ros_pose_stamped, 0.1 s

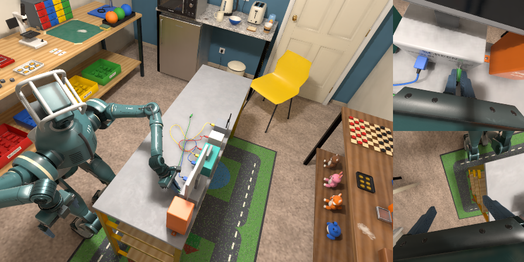R 339 -340 262, 0 0 -100, 0 100 0, 110. L 621 67 49, 58 0 -81, 1 -100 1, 11. Base. Camera 839 -524 1160, -19 67 -72, 92 37 11
right_pose: {position: {x: 0.3389, y: -0.3404, z: 0.2617}, orientation: {x: 0.000, y: 1.000, z: 0.000, w: 0.000}}
right_gripper: {position: 0.1100}
left_pose: {position: {x: 0.6207, y: 0.0671, z: 0.0487}, orientation: {x: 0.952, y: 0.005, z: 0.305, w: 0.003}}
left_gripper: {position: 0.0107}
base: {forward: 0.0000, left: 0.0000, turn_left: 0.000}

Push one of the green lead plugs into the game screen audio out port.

right_pose: {position: {x: 0.3391, y: -0.3403, z: 0.2617}, orientation: {x: 0.000, y: 1.000, z: 0.000, w: 0.000}}
left_pose: {position: {x: 0.6241, y: 0.0674, z: 0.0496}, orientation: {x: 0.951, y: 0.005, z: 0.309, w: 0.003}}
left_gripper: {position: 0.0000}
base: {forward: 0.0000, left: 0.0002, turn_left: 0.000}
